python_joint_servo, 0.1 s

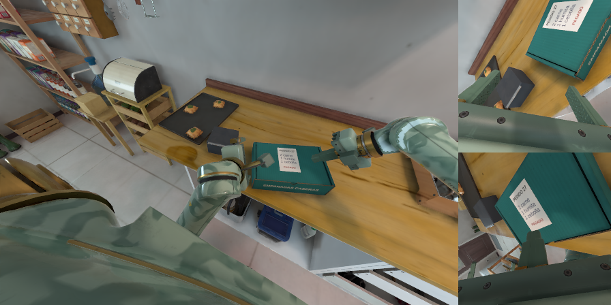R joints 71 35 -70 87 119 -78 -112, 515 -72 156, 2 61 -79, -3 -79 -61, 0. L joints 0 -2 -33 144 7 -115 171, 388 131 173, 80 6 -60, -52 -44 -73, 110. Torso joints 419. Base. Head 28 50. Camera 109 36 552, 57 30 -77, 47 -88 0
right.servo_j([1.244, 0.605, -1.228, 1.519, 2.075, -1.369, -1.947])
right.gripper.move(0.000)
left.servo_j([0.004, -0.041, -0.572, 2.522, 0.119, -2.010, 2.980])
left.gripper.move(0.110)
torso.move(0.419)
base.move(0.000, 0.000, 0.000)
head.move(0.489, 0.872)

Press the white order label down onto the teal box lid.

right.servo_j([1.281, 0.655, -1.187, 1.436, 2.197, -1.477, -2.024])
